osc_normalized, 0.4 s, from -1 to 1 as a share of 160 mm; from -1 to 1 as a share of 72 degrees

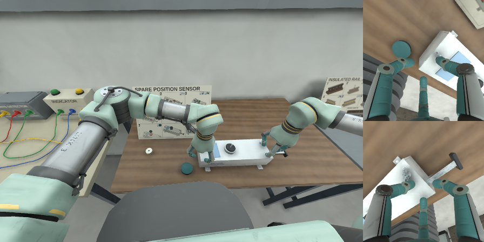R 366 -458 90, 0 0 -100, -96 -28 0, 44, tips 0 -28 146, 26 15 147, -27 15 147. L 369 -129 96, 1 -3 -100, 89 -45 2, 51, tips 0 38 148, 27 -16 147, -27 -16 147. Base. Head -6 46. Camera 107 -17 597, 69 -6 -72, -10 -100 -1

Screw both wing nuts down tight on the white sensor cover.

[0.193, -0.044, 0.001, 0.003, -0.003, 0.181, 0.34, 0.000, -0.014, 0.007, 0.000, 0.000, 0.000, 0.000, 0.000, 0.000, 0.098, -0.163, 0.002, -0.001, 0.001, 0.204, 0.56, 0.000, -0.027, -0.019, 0.000, 0.000, 0.000, 0.000, 0.000, 0.000, -0.001, 0.002, 0.001, 0.000, 0.000]
